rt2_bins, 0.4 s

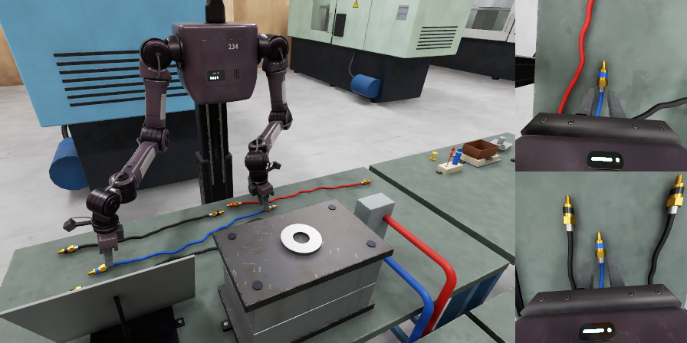R 424 -494 900, 2 -17 -99, -99 -12 0, 24. L 356 66 900, -2 18 -98, 99 12 0, 24. Base. Camera 1178 -332 1586, -79 35 -51, 40 92 1

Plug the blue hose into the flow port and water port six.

0 128 128 110 128 128 128 199 128 128 111 128 128 128 198 128 128 128
